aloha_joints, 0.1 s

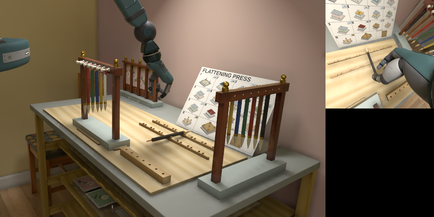R joints -14 46 100 16 38, 594 163 197, -28 32 -91, 88 -30 -37, 9, tips 15 29 124, 15 64 125, 6 43 74. Torso joints 782. Base. Camera 546 -947 462, 6 96 -28, 100 -5 5
[-0.238, 0.795, 1.745, 0.282, 0.668, 0.10, 0.015, 0.029, 0.124, 0.015, 0.064, 0.125, 0.006, 0.043, 0.074, 0.782, 0.000, 0.000, 0.000]

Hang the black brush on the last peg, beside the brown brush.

[-0.212, 0.951, 1.581, 0.392, 0.895, 0.10, 0.015, 0.029, 0.124, 0.016, 0.063, 0.125, 0.006, 0.043, 0.074, 0.782, 0.000, 0.000, -0.001]
